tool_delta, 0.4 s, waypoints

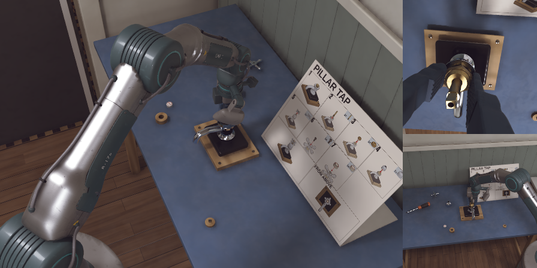R 69 1062 934, 0 100 0, 19 0 -98, 36. Base. Camera 2000, -1 77 64, 100 1 0

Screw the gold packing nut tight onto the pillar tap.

R498501500500500516490 B500500500
